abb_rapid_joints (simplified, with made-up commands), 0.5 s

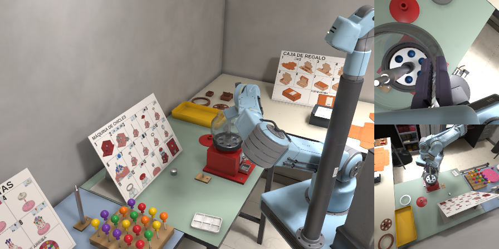R joints -104 64 -106 131 50 49 138, 424 172 255, 60 -30 -74, -12 -95 29, 6. Torso joints 511. Base. Camera -616 843 918, 80 -33 -50, -38 -92 0
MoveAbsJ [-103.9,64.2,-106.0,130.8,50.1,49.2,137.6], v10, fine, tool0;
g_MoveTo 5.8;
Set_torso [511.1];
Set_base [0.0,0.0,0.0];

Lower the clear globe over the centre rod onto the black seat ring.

MoveAbsJ [-104.2,63.7,-107.2,130.0,47.5,50.9,138.0], v20, fine, tool0;
g_MoveTo 0.0;
Set_base [0.0,-0.1,0.0];
